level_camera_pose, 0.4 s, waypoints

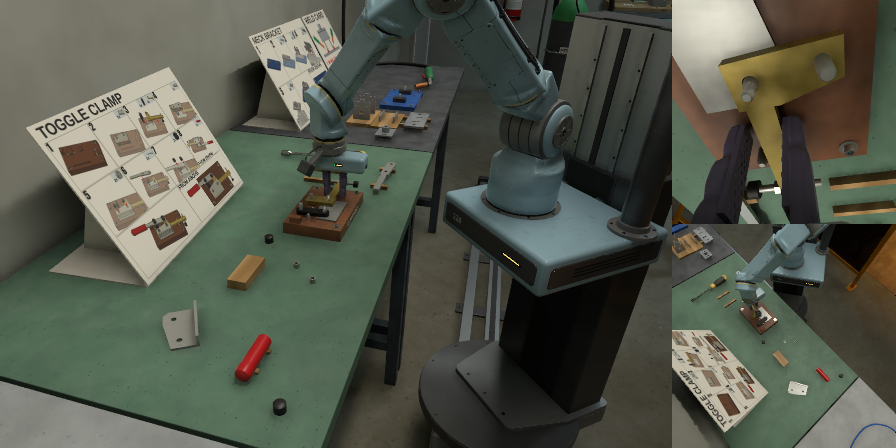R -10 472 992, 1 100 0, -96 1 29, 23. Base. Camera 1363, 0 49 87, 100 -1 0
R497618498501600500404501529023 B500500500

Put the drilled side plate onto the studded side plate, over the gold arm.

R496610495501600500404501529023
